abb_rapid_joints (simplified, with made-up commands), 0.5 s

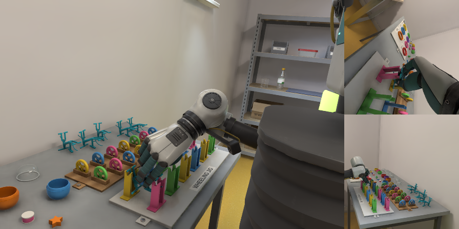R joints -10 2 112 -136 71 83, 363 -50 62, 52 7 -85, 7 99 12, 2, tips 15 36 125, 23 51 125, 7 55 125, -10 43 56, -22 42 51. Torso joints 370. Base. Camera 137 419 359, 35 -90 -26, -92 -38 10
MoveAbsJ [-9.5,2.5,112.4,-135.8,70.8,82.9], v10, fine, tool0;
g_MoveTo 1.8;
Set_thumb [15.3,36.2,124.6];
Set_index [22.9,51.4,125.4];
Set_middle [6.6,54.6,125.0];
Set_ring [-9.9,43.1,55.8];
Set_little [-21.7,41.6,51.0];
Set_torso [369.7];
Set_base [0.0,0.0,0.0];

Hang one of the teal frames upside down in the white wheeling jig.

MoveAbsJ [-10.4,2.6,112.0,-135.7,70.5,81.5], v30, fine, tool0;
g_MoveTo 25.6;
Set_thumb [15.0,26.6,124.1];
Set_index [23.8,69.6,124.4];
Set_middle [6.6,65.4,125.1];
Set_ring [-9.8,41.3,61.7];
Set_little [-21.2,40.1,55.8];
Set_base [-0.3,0.0,0.0];
